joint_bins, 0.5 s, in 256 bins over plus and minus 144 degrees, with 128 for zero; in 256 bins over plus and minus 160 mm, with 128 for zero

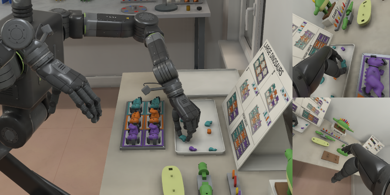R joints 105 90 -58 121 -87 94 -149, 357 -398 312, 0 0 -100, 100 0 0, 96, tips 15 -12 123, 21 106 124, 4 106 125, -13 107 122, -28 104 102. L joints 88 25 -98 91 59 -48 42, 550 3 19, 0 0 -100, -81 59 0, 12, tips 15 -28 124, 15 -66 125, 6 -44 71, -10 -40 63, -21 -40 57. Torso joints 239. Base. Camera 779 -1266 827, -24 86 -46, 97 25 -4

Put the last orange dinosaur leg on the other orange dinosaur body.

128 128 128 128 128 128 128 255 128 128 128 128 128 128 128 128 128 128 128 128 128 128 128 130 128 129 129 130 126 127 0 128 128 128 128 128 128 128 128 128 128 128 128 128 128 128 128 128 128 128
